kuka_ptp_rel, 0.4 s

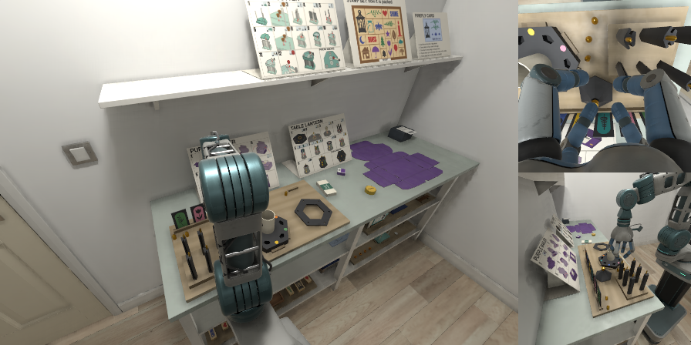R joints 8 14 -6 120 1 65 -54, 487 -132 191, 0 -1 -100, 86 51 0, 51, tips 0 -43 157, 30 0 156, 0 28 156, -28 0 156. Torso joints 583. Base. Camera 8 107 751, 63 -52 -58, -64 -77 0

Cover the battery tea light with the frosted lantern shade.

PTP_REL {A1 -3.36, A2 -1.25, A3 1.73, A4 4.16, A5 0.15, A6 -5.95, A7 2.74}
GRIP(33.4)
SET_thumb({thumb_x 0.0, thumb_y 8.4, thumb_z 0.9})
SET_index({index_x -1.6, index_y 0.0, index_z 0.8})
SET_middle({middle_x 0.0, middle_y -1.4, middle_z 0.8})
SET_ring({ring_x 1.2, ring_y 0.0, ring_z 0.8})
